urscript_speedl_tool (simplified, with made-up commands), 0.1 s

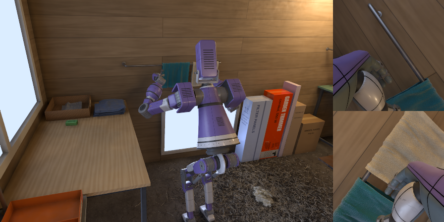R 297 516 2092, -89 6 46, 46 6 89, 43, tips 15 18 124, 21 76 125, 4 76 125, -12 76 121. L -40 517 1985, 46 7 88, 89 -6 -46, 44, tips 15 -17 124, 21 -76 125, 4 -76 126, -13 -76 122. Base. Camera 837, 1 40 92, 100 -2 0

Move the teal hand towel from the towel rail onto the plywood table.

right: speedl(in_tool([0.014, 0.023, 0.048, 0.00, 0.00, 0.00]), a=5)
right: rq_move(140)
right: set_thumb([0.000, 0.000, 0.000])
right: set_index([0.000, 0.000, 0.000])
right: set_middle([0.000, 0.000, 0.000])
right: set_ring([0.000, 0.000, 0.000])
left: speedl(in_tool([0.019, -0.017, 0.067, 0.00, 0.00, 0.00]), a=5)
left: rq_move(138)
left: set_thumb([0.000, 0.000, 0.000])
left: set_index([0.000, 0.000, 0.000])
left: set_middle([0.000, 0.000, 0.000])
left: set_ring([0.000, 0.000, 0.000])
set_base([0.000, 0.000, 0.00])
